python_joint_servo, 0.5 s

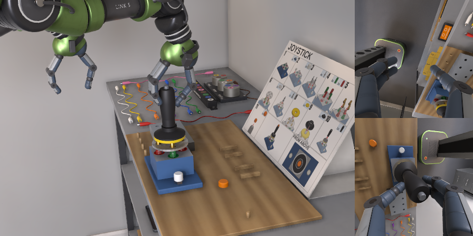R joints -34 44 44 -11 -69 -149, 604 132 211, -30 -2 -95, -95 -8 30, 33, tips 0 -25 145, 12 25 146, -12 24 147. L joints 29 -14 121 12 -73 161, 385 370 201, -7 -2 -100, 98 17 -7, 68, tips 0 43 145, 12 -42 146, -12 -42 147. Torso joints 836. Base. Camera 388 -939 601, 20 91 -37, 97 -24 -6
right.servo_j([-0.593, 0.767, 0.774, -0.198, -1.201, -2.592])
right.gripper.move(0.033)
right.move_thumb(0.000, -0.025, 0.145)
right.move_index(0.012, 0.025, 0.146)
right.move_middle(-0.012, 0.024, 0.147)
left.servo_j([0.513, -0.246, 2.115, 0.209, -1.272, 2.803])
left.gripper.move(0.068)
left.move_thumb(0.000, 0.043, 0.145)
left.move_index(0.012, -0.042, 0.146)
left.move_middle(-0.012, -0.042, 0.147)
torso.move(0.836)
base.move(0.000, 0.000, 0.000)

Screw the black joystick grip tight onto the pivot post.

right.servo_j([-0.594, 0.751, 0.804, -0.389, -1.613, -1.421])
right.gripper.move(0.018)
right.move_thumb(0.000, -0.012, 0.141)
right.move_index(0.012, 0.015, 0.145)
right.move_middle(-0.012, 0.014, 0.144)
left.servo_j([0.514, -0.248, 2.117, 0.210, -1.272, 2.801])
left.move_thumb(0.000, 0.044, 0.145)
left.move_middle(-0.012, -0.042, 0.146)
